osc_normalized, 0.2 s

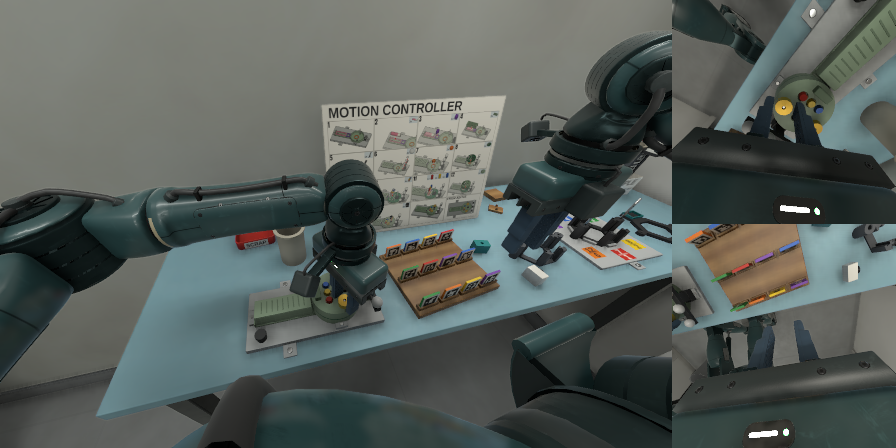R 251 -369 174, -1 -1 -100, -10 -99 1, 28. L 310 -112 65, 0 1 -100, 94 35 0, 28. Base. Head -19 40. Camera 110 -28 413, 72 -25 -64, -32 -95 0

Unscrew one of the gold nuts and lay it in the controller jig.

[0.000, 0.000, 0.000, 0.000, 0.000, 0.000, 0.49, 0.000, 0.000, 0.000, -0.006, 0.002, 0.078, 0.99, 0.000, 0.000, 0.000, 0.000, 0.000]
